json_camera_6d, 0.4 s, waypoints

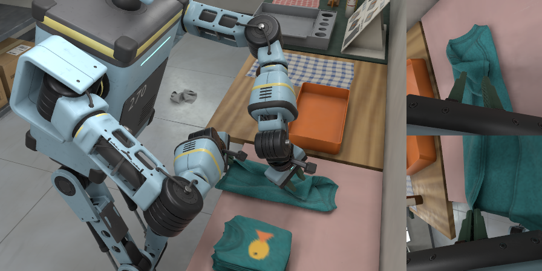R 81 74 1352, 37 27 89, -10 96 -25, 2. L 262 130 1231, 45 52 73, -65 74 -13, 30. Base. Camera 1703, 0 -80 -60
{"right": {"position": [0.081, 0.074, 1.352], "rotation": [0.923, -0.004, -0.384, -0.099, 0.964, -0.246], "gripper": 0.002}, "left": {"position": [0.262, 0.130, 1.231], "rotation": [0.611, 0.414, -0.674, -0.653, 0.745, -0.135], "gripper": 0.030}, "base": [0.000, 0.000, 0.000]}

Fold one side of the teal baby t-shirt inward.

{"right": {"position": [0.081, 0.074, 1.352], "rotation": [0.923, -0.004, -0.384, -0.098, 0.964, -0.245], "gripper": 0.000}, "left": {"position": [0.253, 0.124, 1.209], "rotation": [0.585, 0.412, -0.698, -0.696, 0.697, -0.172], "gripper": 0.030}, "base": [0.000, 0.000, 0.000]}
